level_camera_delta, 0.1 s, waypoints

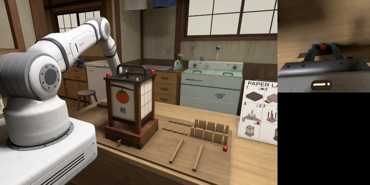R -122 456 1030, 0 100 0, -84 0 54, 45. Base. Camera 482, 0 30 95, 100 2 0

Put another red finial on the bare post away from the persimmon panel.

R500499500500500500455 B499500500
